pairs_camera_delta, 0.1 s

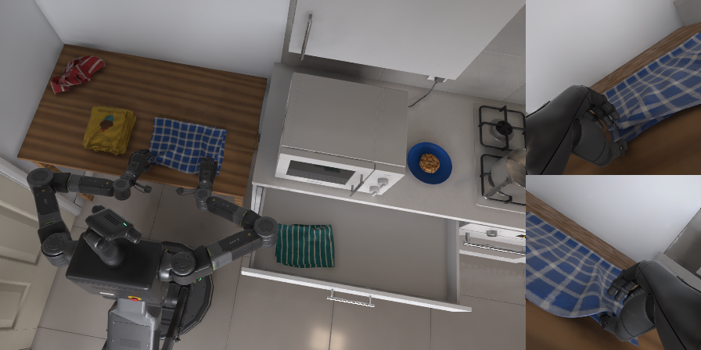R -264 -38 1737, -10 -18 98, 14 -97 -17, 29, tips 15 25 124, 21 69 125, 4 67 125, -13 66 122, -28 69 109. L -515 -65 1735, 16 -14 98, -19 97 17, 29, tips 15 -24 124, 21 -70 126, 4 -67 125, -12 -67 121, -27 -68 109. Base. Camera 2441, 5 -34 -94

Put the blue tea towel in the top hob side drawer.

R: position x=-1 y=+2 z=+0 rotation rx=-0.5 ry=-0.2 rz=-0.5 grip=-1 thumb thumb_x=+0 thumb_y=+1 thumb_z=+0 index index_x=+0 index_y=-1 index_z=+0 middle middle_x=+0 middle_y=+1 middle_z=+0 ring ring_x=+0 ring_y=+3 ring_z=+0 little little_x=+0 little_y=+2 little_z=+0 | L: position x=+0 y=+1 z=-1 rotation rx=-0.3 ry=-0.1 rz=+0.0 grip=-1 thumb thumb_x=+0 thumb_y=-1 thumb_z=+1 index index_x=+1 index_y=+2 index_z=+0 middle middle_x=+0 middle_y=-1 middle_z=+0 ring ring_x=+0 ring_y=-1 ring_z=+0 little little_x=+0 little_y=-3 little_z=+0 | base forward=+0 left=+0 turn_left=+0.0
